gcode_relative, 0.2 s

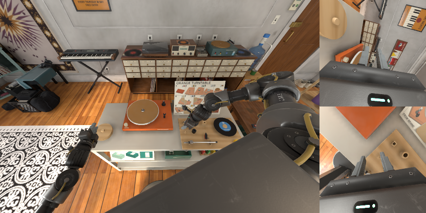R 415 -356 129, 27 19 -94, 57 -82 0, 42. L 600 199 206, 93 -27 -25, 24 -7 97, 22. Base. Head -24 49. Camera 121 -32 790, 60 -27 -75, -41 -91 0

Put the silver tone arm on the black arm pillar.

T1 G91 G1 X-22.7 Y-12.3 Z-3.1 A0.0 B0.2 C8.1 S42.2
